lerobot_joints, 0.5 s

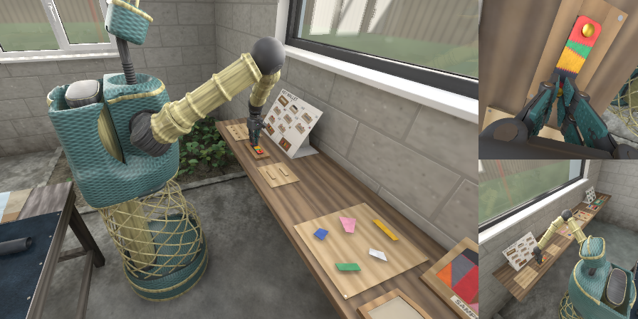R joints 129 21 41 117 116 49 157, 633 -46 53, 0 0 -100, -100 -4 0, 9. Torso joints 598. Base. Camera 32 -1070 733, 36 74 -57, 90 -44 1
{"j1.pos": 129.4, "j2.pos": 20.7, "j3.pos": 40.7, "j4.pos": 116.6, "j5.pos": 116.2, "j6.pos": 48.6, "j7.pos": 157.3, "grip.pos": 8, "t1.pos": 597.6, "forward.pos": 0.0, "left.pos": 0.0, "turn_left.pos": 0.0}

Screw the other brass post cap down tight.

{"j1.pos": 129.4, "j2.pos": 20.7, "j3.pos": 40.7, "j4.pos": 116.6, "j5.pos": 116.2, "j6.pos": 48.6, "j7.pos": 157.4, "grip.pos": 22, "t1.pos": 597.5, "forward.pos": -0.1, "left.pos": 0.0, "turn_left.pos": 0.0}
